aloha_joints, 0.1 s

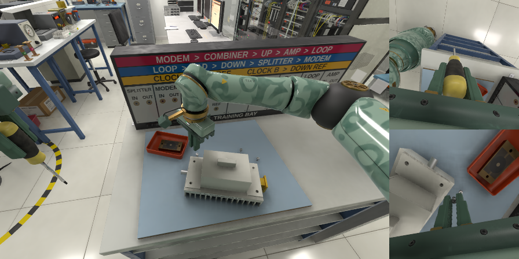R joints 94 20 -87 94 -130 111 95, 485 -50 108, 0 1 -100, 84 54 1, 9. L joints 159 57 -135 119 152 -102 173, 394 291 264, -1 0 -100, 100 4 -1, 29. Torso joints 303. Base. Head -7 44. Camera 161 -10 492, 71 -9 -70, -12 -99 0
[2.771, 0.989, -2.356, 2.083, 2.650, -1.783, 3.012, 0.26, 1.647, 0.348, -1.525, 1.643, -2.268, 1.933, 1.662, 0.09, 0.303, 0.000, 0.000, 0.000, -0.124, 0.770]

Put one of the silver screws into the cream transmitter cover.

[2.770, 0.987, -2.355, 2.082, 2.651, -1.783, 3.012, 0.00, 1.627, 0.357, -1.523, 1.732, -2.280, 1.942, 1.737, 0.00, 0.303, 0.000, 0.000, 0.000, -0.124, 0.770]
